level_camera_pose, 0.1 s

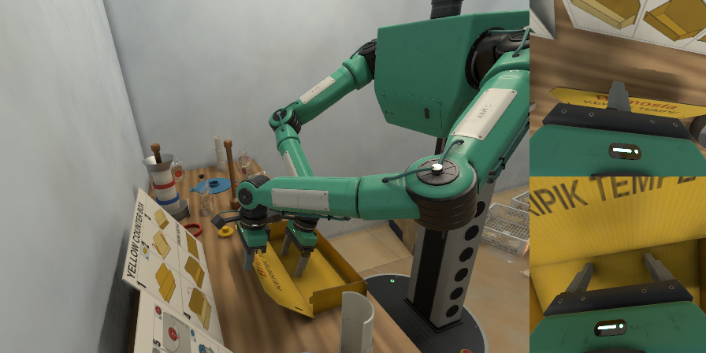R 33 604 709, -35 93 -12, -32 0 95, 96. L -84 508 594, -19 98 -7, -31 0 95, 0. Base. Camera 621, -3 40 92, 100 8 0
R508651427465593488468500595096 L479627399481598493469500595000 B500500500

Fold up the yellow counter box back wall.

R508653427465593488468500595096 L487621402490599496469500595000
